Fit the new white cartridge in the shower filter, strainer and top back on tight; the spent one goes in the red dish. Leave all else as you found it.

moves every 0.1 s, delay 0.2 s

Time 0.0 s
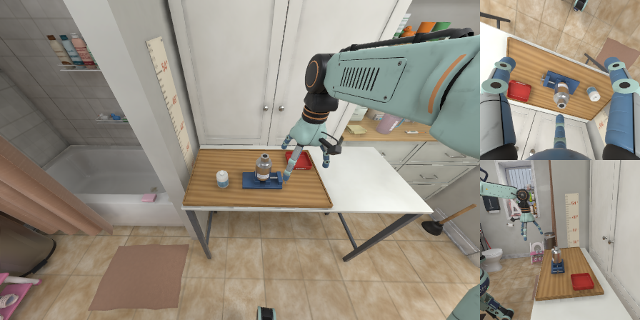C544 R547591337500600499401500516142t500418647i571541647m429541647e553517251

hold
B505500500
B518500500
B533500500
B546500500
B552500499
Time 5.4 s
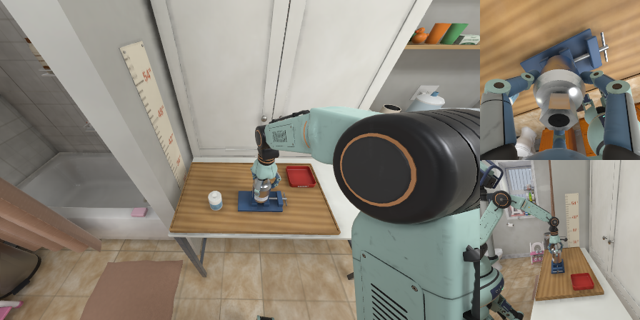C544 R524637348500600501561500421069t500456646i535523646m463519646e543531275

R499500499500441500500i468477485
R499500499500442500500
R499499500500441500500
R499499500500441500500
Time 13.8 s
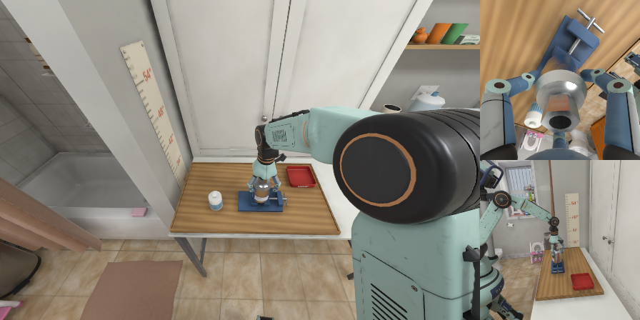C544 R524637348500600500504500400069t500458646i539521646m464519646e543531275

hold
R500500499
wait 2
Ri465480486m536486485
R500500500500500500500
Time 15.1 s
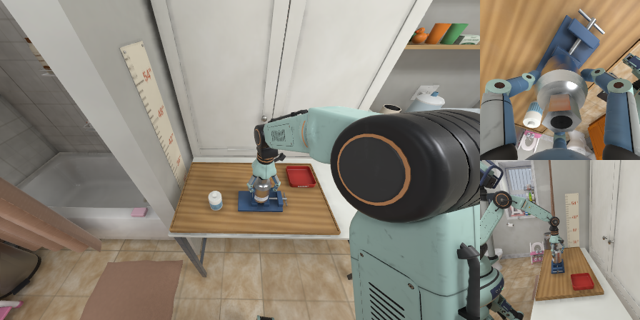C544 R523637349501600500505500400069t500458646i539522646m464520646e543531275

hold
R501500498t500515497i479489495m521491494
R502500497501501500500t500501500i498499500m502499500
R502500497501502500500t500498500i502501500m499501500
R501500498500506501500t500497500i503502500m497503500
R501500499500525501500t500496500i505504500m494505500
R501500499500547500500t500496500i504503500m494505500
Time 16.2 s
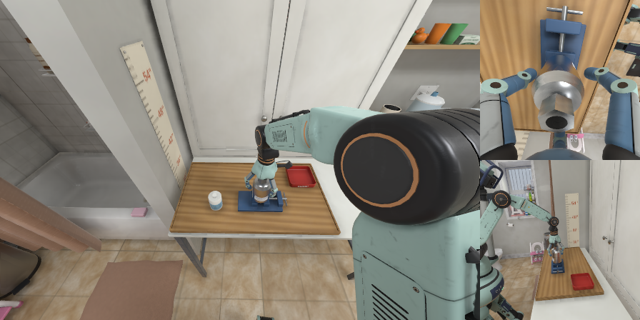C544 R524637348501600500448500415084t500450646i544525646m457524647e543531275

R500500500500558501500
R500500500500559501500
R500500500500558500500
R500500500499558500500
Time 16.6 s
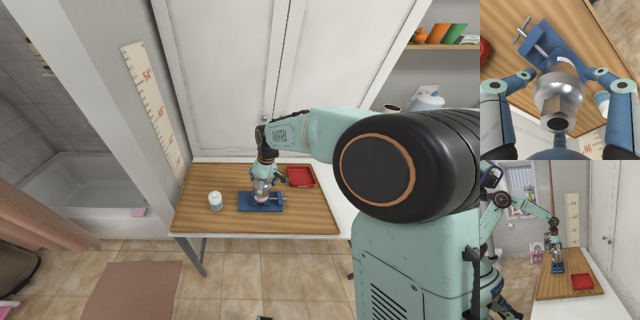C544 R524637348500600500403500476084t500450646i544525646m457525647e543531275

R500500500499558501500
R500500500500559501500
R500500500500559500500
R500500500500559500500
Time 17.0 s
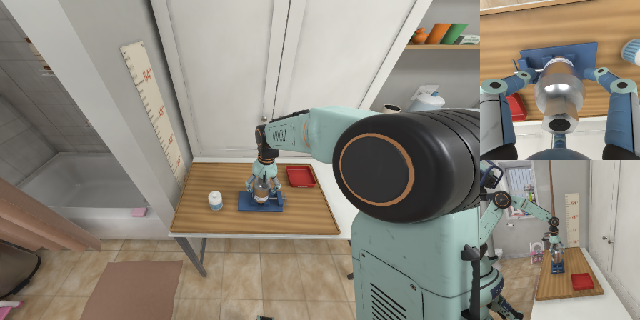C544 R524637348500600499427500569083t500450646i544525646m457525647e543531275

R500500500500558500500
R500500500500558501500
R500500500500558501500
R500500500500558500500
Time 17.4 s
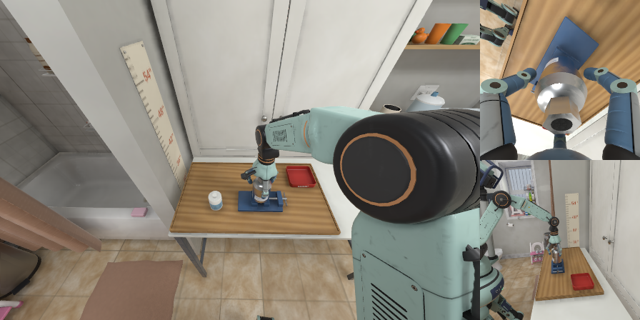C544 R524637348500600500507500600083t500450646i544525646m457525647e543531275

R500500500500559500500
R500500500500555501500
R500500500500534501500
R500500500500512500500
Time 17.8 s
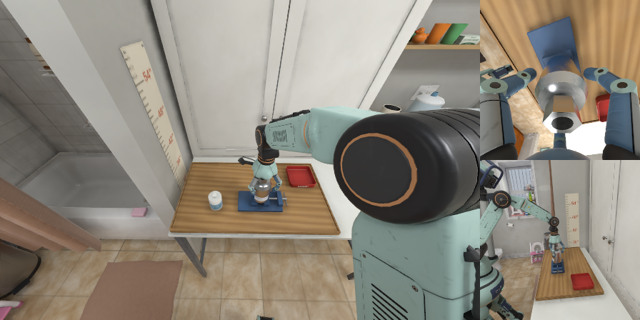C544 R524637348500600500575500566083t500450646i544525646m457524647e543531275

hold
hold
Rt500506500i495497500m505497500
R500500499500499500500t500503500i496498500m503498500
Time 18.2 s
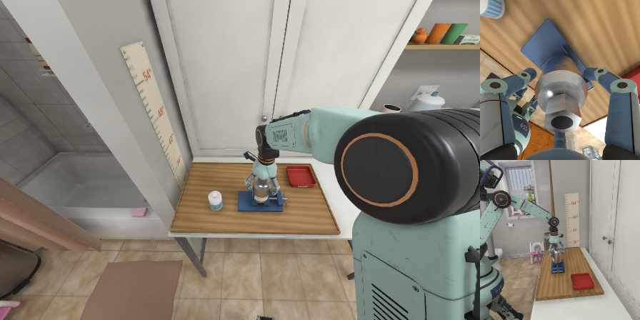C544 R524637348500600500595500530083t500450646i544525646m457524647e543531275

Rt500512499i485492498m515492498
R500500500500495500500t500505500i499500500m505498500
R500500500500475500500t500505500i501500500m500501500
R500500500500453500500t500509499i487492498m513494498
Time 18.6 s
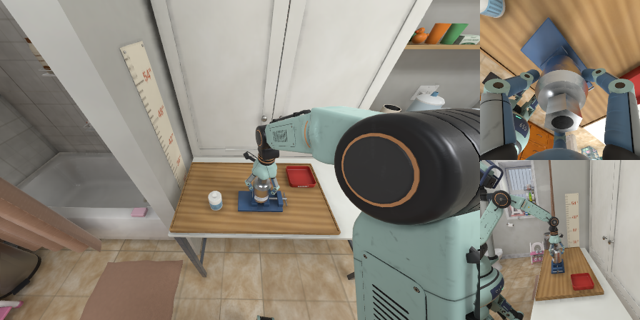C544 R524637348500600500595500531074t500455646i540523646m462522646e543531275

R500500500500444499500t500519495i473483492m527485491
R500500500500442499500t500527491i463478485m537479484
R499500500500441500500
R499500500500441500500
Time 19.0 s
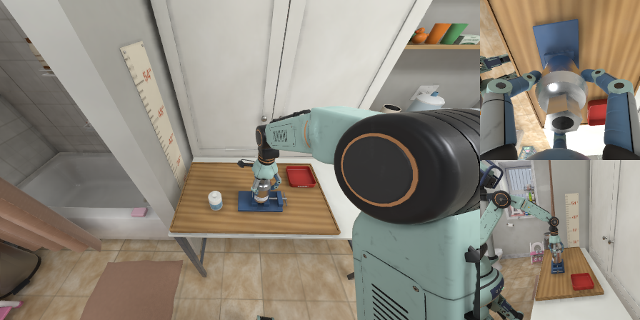C544 R524637348500600500553500585070t500459646i539523646m463521647e543531275

R499500500500441500500m537481484
R499500500500441500500i466477486
R498500500500441500500
R498500500500441499500i467477486m538483484
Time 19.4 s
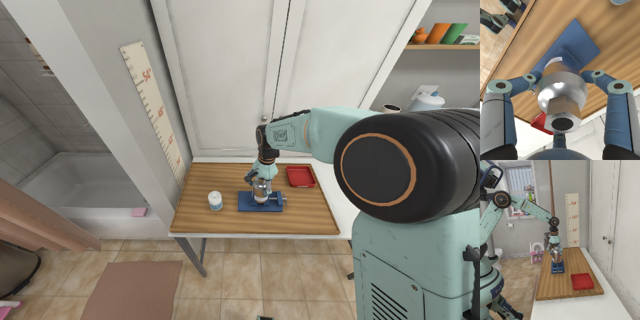C544 R524637348500600499468500595069t500460646i537524646m462520646e543531275

R498500499501442500500
R498500499500442500500
R498500498500441499500
R498500498500442500500
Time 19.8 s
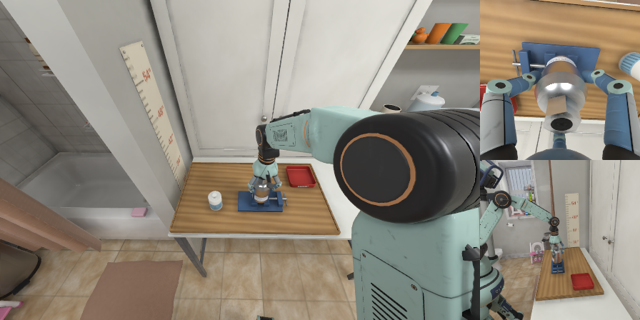C544 R524637348500600500406500534069t500459646i537523646m462520646e543531275

R498500498500442500500
R498500497500441500500
R498500497500442500500m538485484
R499500497501442500500
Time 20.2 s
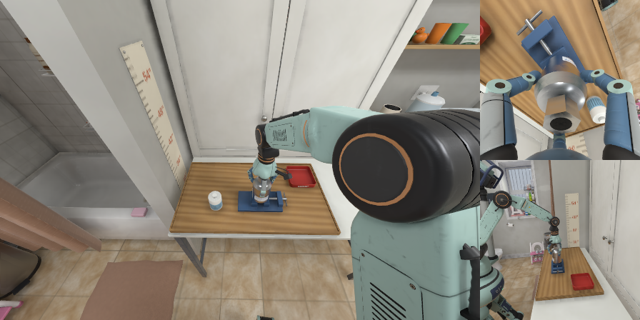C544 R524637349500600500414500449069t500458646i538522646m462519646e543531275

R499500497501442500500
R500500497500445499500
R500500497500465499500
hold
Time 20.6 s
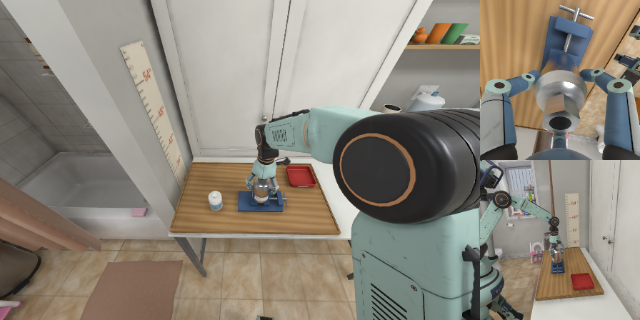C544 R524637348500600500485500401069t500458646i539521646m464520646e543531275

R501500498500498501500
hold
hold
R500500499500500500500
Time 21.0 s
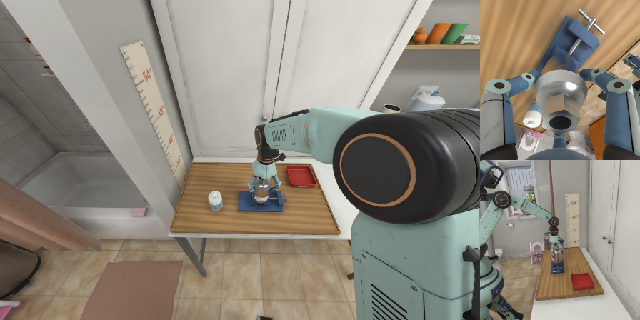C544 R524637348500600500505500400069t500458646i539521646m464520646e543531275

Rt500528491i465481486m536485485
hold
hold
R500500500500500500500
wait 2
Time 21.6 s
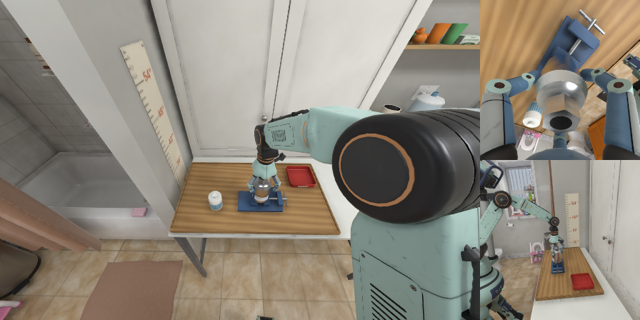C544 R524637349501600500506500400069t500458646i539521646m464520646e543531275

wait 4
Ri464482486
hold
Rt500516496i479489495m521491494
R501500498500501500500t500501500i498499500m502499500
R501500497500502501500t500498500i501501500m498501500
R501500498500502501500t500497500i503502500m497502500
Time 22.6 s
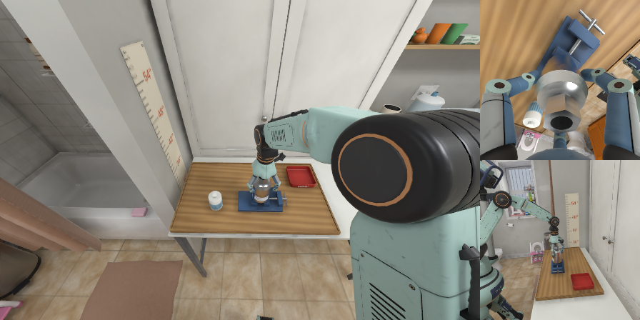C544 R523637349501600500506500400070t500458646i540521646m464521646e543531275

R501500499500512500500t500496500i504503500m494504500
R501500499500535500500t500496500i504503500m495504500
R500500499500552500500t500496500i501502500
R500500500500558500500t500498500
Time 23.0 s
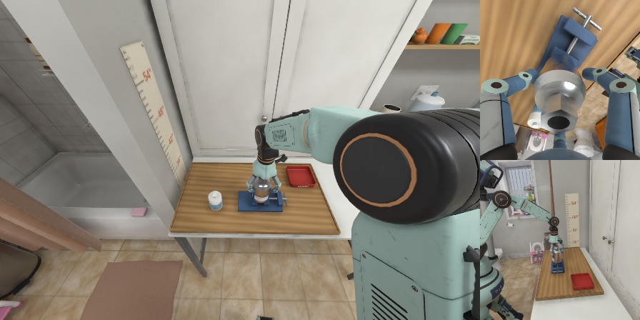C544 R524637348500600500497500400077t500453646i542523646m461522646e543531275

R500500501500558501500
R500500501500559501500t500501500
R500500500500558500500
R500500500499559500500
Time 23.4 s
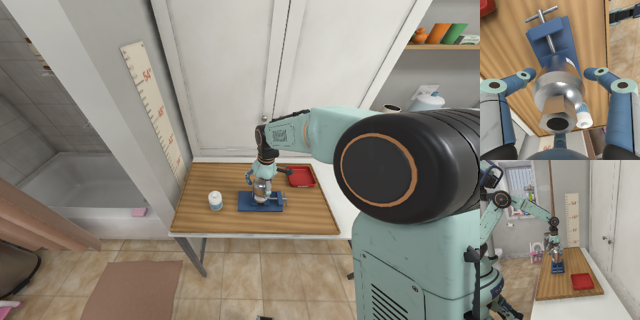C544 R524637348500600500417500444084t500450646i544525646m457525646e543531275

R500500500500558501500
R500500500500558501500
R500500500500559500500
R500500500499558500500
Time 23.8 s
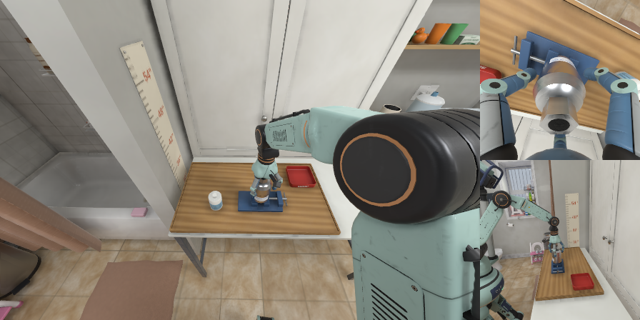C544 R524637348500600500404500529083t500450646i544525646m457525646e543531275

R499500500500558501500
R500500501500559501500
R500500500500558500500
R500500500500559500500
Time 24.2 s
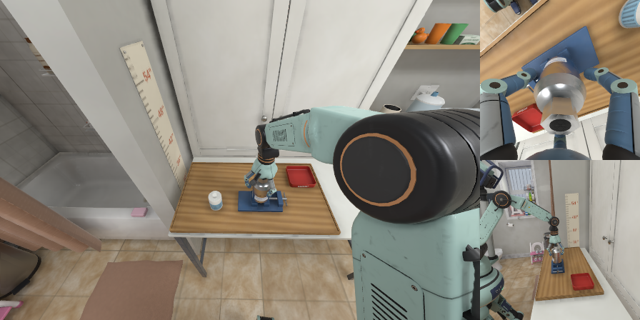C544 R524637348500600500452500588083t500450646i544525646m457525646e543531275

R500500500500558501500
R500500500500558501500
R500500500500558500500
R500500500500558500500
